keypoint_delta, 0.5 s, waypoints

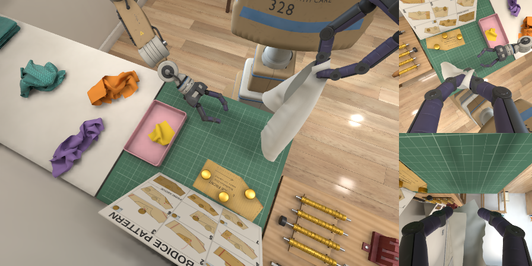R 34 628 301, 73 53 -43, 51 0 86, 39, tips 0 -28 146, 0 27 147. L 192 278 213, -40 91 -9, -64 -21 74, 0, tips 0 6 146, 0 -5 148. Base. Camera 1522, -7 94 34, 100 7 0

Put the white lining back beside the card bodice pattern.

R637493519405480436455481397t500499500i500500500 L500500500t500475484i500539471
